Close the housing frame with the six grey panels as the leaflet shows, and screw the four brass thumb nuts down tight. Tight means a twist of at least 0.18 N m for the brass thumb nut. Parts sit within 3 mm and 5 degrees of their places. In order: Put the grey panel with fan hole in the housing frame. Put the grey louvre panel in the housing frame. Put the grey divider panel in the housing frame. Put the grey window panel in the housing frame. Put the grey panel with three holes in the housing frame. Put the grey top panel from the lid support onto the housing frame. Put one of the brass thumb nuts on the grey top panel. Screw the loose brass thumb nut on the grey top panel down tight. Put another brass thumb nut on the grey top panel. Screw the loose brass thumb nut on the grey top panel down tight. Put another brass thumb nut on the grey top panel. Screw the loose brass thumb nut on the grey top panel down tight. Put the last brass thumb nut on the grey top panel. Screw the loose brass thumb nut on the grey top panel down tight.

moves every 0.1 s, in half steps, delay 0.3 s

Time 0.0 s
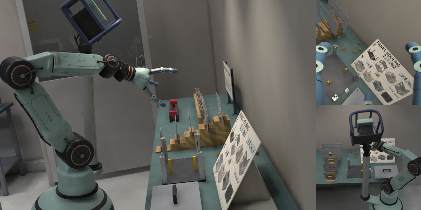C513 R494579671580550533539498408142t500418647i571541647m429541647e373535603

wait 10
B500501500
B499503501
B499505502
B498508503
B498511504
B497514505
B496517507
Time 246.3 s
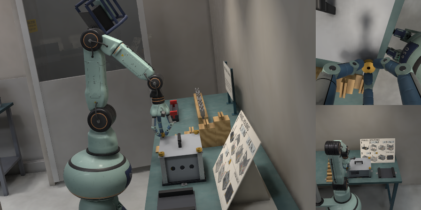C513 R485646728499600499406500535019t500482646i516509646m485508646e422526739

R499502498499556498500
R500500500499582498500
R499500498500600500500
R499502498502610499500
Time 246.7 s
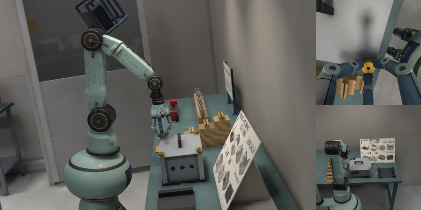C513 R485647728499600499409500542019t500482646i516509646m485508646e421526739

R499502498499610498500
R499500498499608498500
R498500501500610500500
R498502501500612500500
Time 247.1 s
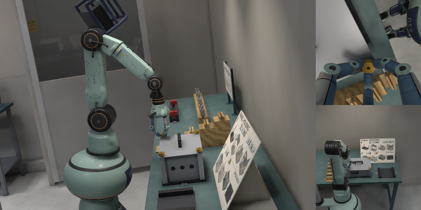C513 R485647728500600499459500591019t500482646i516509646m485508646e421526739

R498502501499610498500
R498500501499608498500
R498500501500610500500
R498500501500612500500
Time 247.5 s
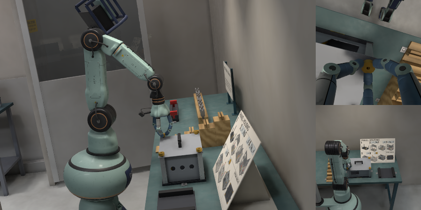C513 R485647728500600499540501591019t500482646i516509646m485508646e422526739

R498500501500610500500
R498500501499610498500
R499500503499610498500
R499500503501610497500
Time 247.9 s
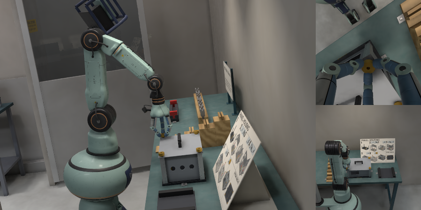C513 R485647728500600499595501532019t500482646i515509646m485508646e421526739

R499500503502610499500
R499500503500610500500
R501500502499610498500
R501500502499610498500
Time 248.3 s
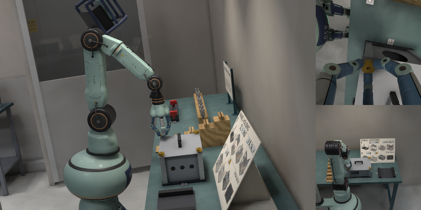C513 R485647728500600499582499442019t500482646i515509646m485508646e421526739

R501500502499610498500
R501500502499608498500
R501500502501610497500
R501500502501610497500
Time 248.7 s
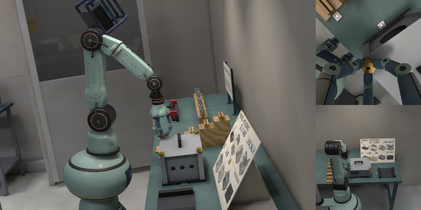C513 R484647728499600499511499401019t500482646i515509646m485508646e421526739

R503500501500610500500
R503500501500610500500
R502500499499608498500
R500500500499590498500
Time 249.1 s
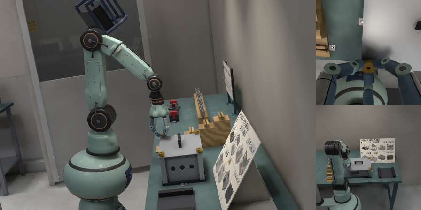C513 R484647728500600499434499425019t500482646i516509646m485508646e422526739

R500500500499566498500
R502500499500536500500
Rt500508496i490494495m510496495
hold
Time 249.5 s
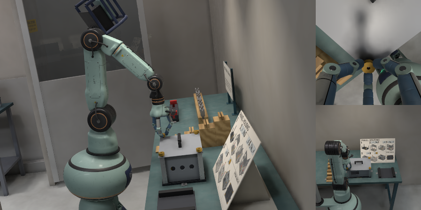C513 R484647728500600499402499483019t500482646i516509646m485508646e421526739

Rt500509496i488493494m512494495
Rt500508496i490494495m510495495
Rt500503499i497498499m503498499
Rt500499500i501500500m499500500
Rt500497500i503501500m497501500
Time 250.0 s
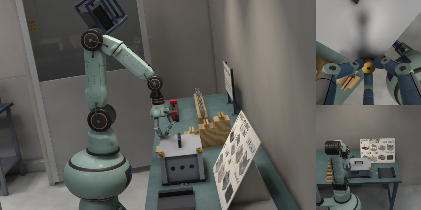C513 R485647728499600499400499498020t500482646i516509646m485509646e422526739

Rt500495500i504502500m496502500
Rt500494500i505503500m494504500
Ri503502500m496503500
hold
R498500501500498500500
R498500501502488499500
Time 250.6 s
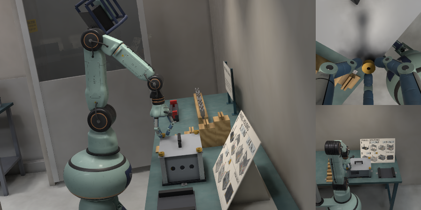C513 R485647728499600499400499498030t500477646i520511646m480511647e422526739

R500500500502474499500
R500500500500442500500
R500500500500410500500
R500500500500396500500t500500501
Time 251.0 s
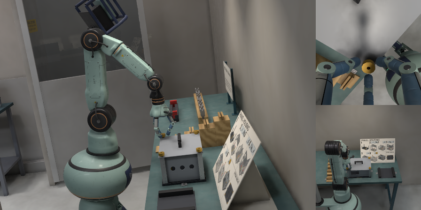C513 R485647728500600500400500494035t500475646i522512646m478513647e421526739

R500500500500392500500
R500500500500390500500
R500500500500390500500
R500500500500390500500
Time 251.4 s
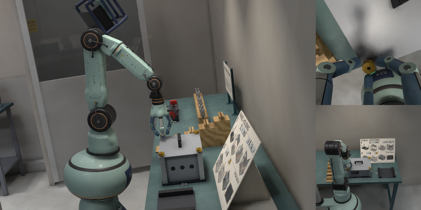C513 R485647728500600500420500440035t500475646i522512646m478513647e421526739

R500500500500390500500
R500500500500392500500
R500500500500390500500
R500500500500390500500
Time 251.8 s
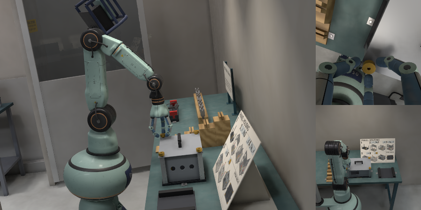C513 R485647728500600499493499400035t500475647i522512646m478513647e421526739

R500500500500392500500
R500500500500390500500
R500500500498390501500
R500500500498390501500
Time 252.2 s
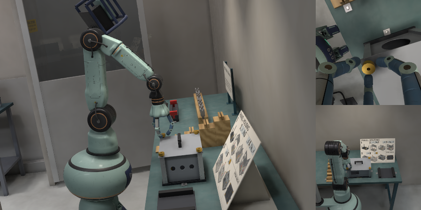C513 R485647728501600500569499427035t500475647i522512646m478513647e421526739

R500500500500390500500
R500500500500390500500
R500500500498390501500
R500500500498390501500
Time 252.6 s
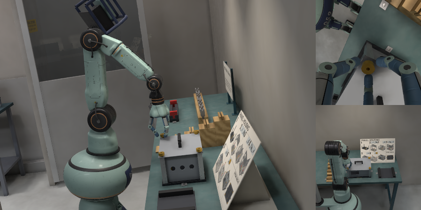C513 R485647728501600499600499503035t500475647i522512646m478513647e421526739

R500500500500392500500
R500500500500390500500
R500500500500390500500
R500500500498390501500
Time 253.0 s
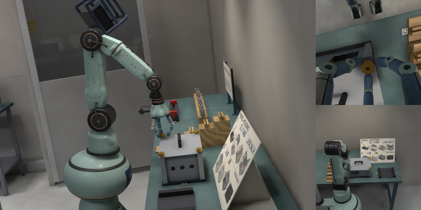C513 R485647728501600500557500582035t500475647i522512646m478513647e421526739

R500500500498390501500
R500500500500390500500
R500500500500392500500
R500500500500392500500
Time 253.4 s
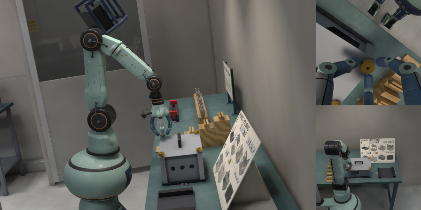C513 R485647728500600499476501597035t500475647i522512646m478513647e421526739

R500500500500402500500
R500500500500440500500
R500500500500480500500
hold
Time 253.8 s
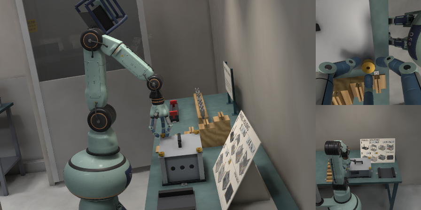C513 R485647728500600500418500557035t500475647i522512646m478513647e421526739

Rt500506500i497498501m504497500
hold
Rt500506499i496498500m504497500
Rt500506500i495497500m504497500
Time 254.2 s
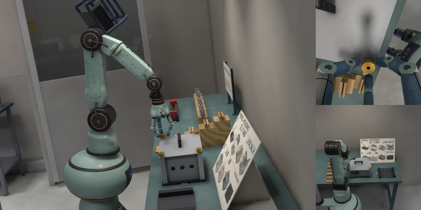C513 R485647728500600500406500533035t500475647i522512646m478513647e421526739

Rt500501500i495497500m504498500
Ri499500500m505498500
Rt500500499i500500499m505498500
Rt500507498i494496497m504498498
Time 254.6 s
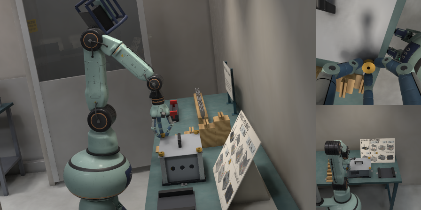C513 R485647728500600500406500534025t500481647i518510647m482510647e421526739

Rt500512496i487493494m509495495
Rt500513495i485492493m511494493
R500500500500504500500
R498500501500528500500t500511495
R498500501500556500500m511493494
R500500500500582500500i485493493
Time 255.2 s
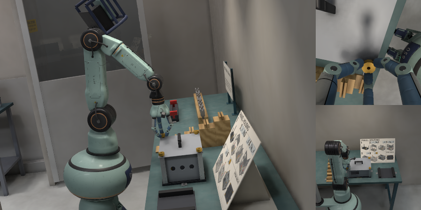C513 R485647728500600500406500534020t500482647i517509647m485508647e421526739

R498500501500600500500t500513494i484492492m513491492
R498500501500608500500t500514493i482491491m515490491
R498500501500610500500t500515493
R498500501500610500500
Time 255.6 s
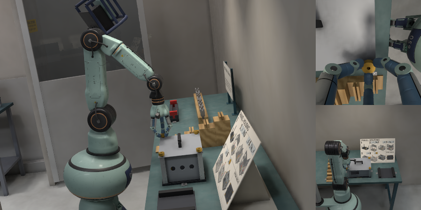C513 R485647728500600500426500567020t500482647i517509647m486509646e421526739

R498500501500610500500
R499500503502608499500
R499500503502608499500
R500500500500610500500
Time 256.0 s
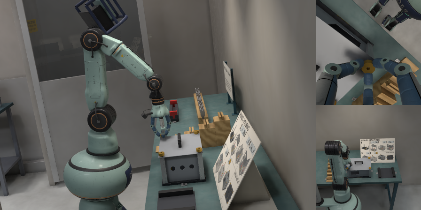C513 R485647728500600499500501600019t500482647i516508647m485508646e421526739

R501500502501610502500
R501500502502610499500
R500500500502610499500
R499498503500610500500
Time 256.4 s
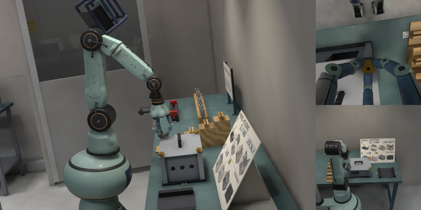C513 R485647728500600499574500567019t500482647i516509647m485508646e421526739

R501500502500610500500
R501500502500608500500
R500498500500610500500m518490490
R500500500502610499500
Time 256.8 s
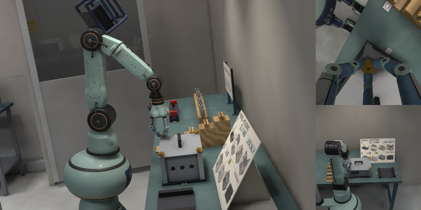C513 R485647728500600499598500480019t500483647i515509647m484508647e421526739

R501500502502610499500
R500498500500610500500
R500498500500610500500
R501500502500610500500
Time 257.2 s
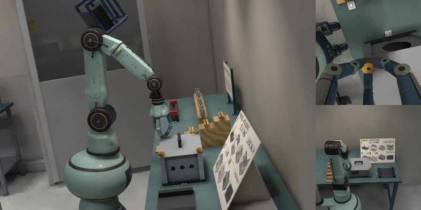C513 R485647728500600500559500420019t500483647i515509647m485509647e421526739

R500500500500610500500
R500498500500610500500
R500498500500612500500
R500500500500608500500
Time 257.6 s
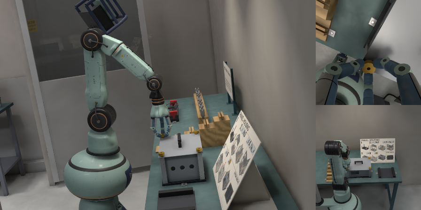C513 R485647728500600500479500402019t500483647i516509647m485509646e421526739

R498498501500606500500
R498498501500592500500
R498500501500570500500
R498498501500540500500
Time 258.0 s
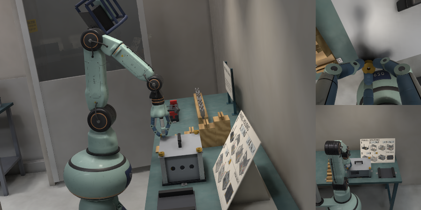C513 R485647728500600500414500449019t500483647i516509647m485509646e421526739

hold
Ri482492491m516489490
hold
Rt500510495i486494493m512492492
